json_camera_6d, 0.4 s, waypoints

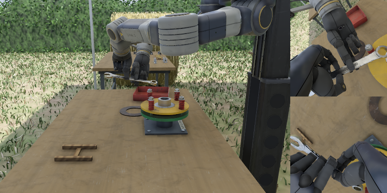R -40 -68 1010, -2 53 -85, -25 82 51, 2, tips 15 36 125, 20 52 124, 5 53 125, -9 38 59, -21 38 55. L -72 -68 1005, 1 94 35, 4 35 -94, 5, tips 18 -33 107, 18 -60 109, 6 -45 62, -10 -43 56, -22 -42 51. Base. Camera 424, -1 -96 -28
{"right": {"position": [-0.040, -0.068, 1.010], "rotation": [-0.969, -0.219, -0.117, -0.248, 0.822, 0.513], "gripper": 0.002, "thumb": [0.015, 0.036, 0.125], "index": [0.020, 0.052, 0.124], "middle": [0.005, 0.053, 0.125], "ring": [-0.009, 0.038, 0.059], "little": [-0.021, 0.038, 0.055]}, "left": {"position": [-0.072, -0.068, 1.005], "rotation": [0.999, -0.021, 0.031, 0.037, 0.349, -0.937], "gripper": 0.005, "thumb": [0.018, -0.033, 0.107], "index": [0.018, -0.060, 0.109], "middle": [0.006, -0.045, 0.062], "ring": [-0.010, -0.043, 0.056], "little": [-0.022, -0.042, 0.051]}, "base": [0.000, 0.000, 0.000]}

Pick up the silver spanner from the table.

{"right": {"position": [-0.039, -0.068, 1.009], "rotation": [-0.968, -0.220, -0.117, -0.249, 0.821, 0.513], "gripper": 0.000, "thumb": [0.016, 0.040, 0.124], "index": [0.022, 0.051, 0.123], "middle": [0.004, 0.055, 0.125], "ring": [-0.010, 0.038, 0.059], "little": [-0.020, 0.038, 0.055]}, "left": {"position": [-0.072, -0.067, 1.005], "rotation": [0.999, -0.020, 0.032, 0.037, 0.348, -0.937], "gripper": 0.008, "thumb": [0.018, -0.030, 0.107], "index": [0.018, -0.062, 0.109], "middle": [0.006, -0.045, 0.062], "ring": [-0.010, -0.043, 0.056], "little": [-0.022, -0.042, 0.052]}, "base": [0.000, 0.000, 0.000]}
